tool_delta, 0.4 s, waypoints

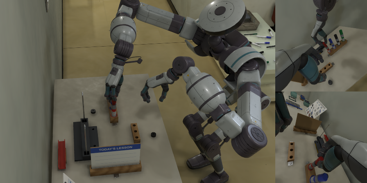R -74 1209 1483, -1 100 0, -50 -1 -87, 13, tips 21 41 153, 34 73 154, 9 75 154. L 131 1164 1419, -1 100 0, 100 1 0, 44, tips 21 -26 153, 34 -90 154, 9 -90 154. Base. Camera 1384, 2 62 78, 100 -4 0

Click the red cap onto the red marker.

R499499519500500500487t503523492i498490496m499487494 L500500500500500500499t500500500i500500500m500500500 B500500500
